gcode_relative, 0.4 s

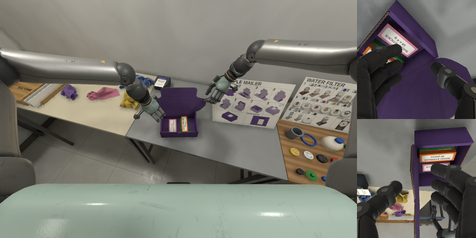R 622 -175 1048, 0 48 -88, -100 -2 -2, 40, tips 0 -29 145, 23 28 147, 0 28 147, -23 28 146. L 533 124 996, 18 -19 -96, 72 69 0, 39, tips 0 29 145, 23 -28 147, 0 -28 146, -23 -28 146. Base. Head 0 56. Camera 127 -1 1551, 56 0 -83, 0 -100 0

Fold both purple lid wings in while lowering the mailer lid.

T1 G91 G1 X-0.3 Y1.5 Z0.4 A0.0 B0.0 C0.0 S39.4
T2 G91 G1 X32.8 Y61.8 Z37.2 A-5.3 B-5.8 C-23.5 S39.5
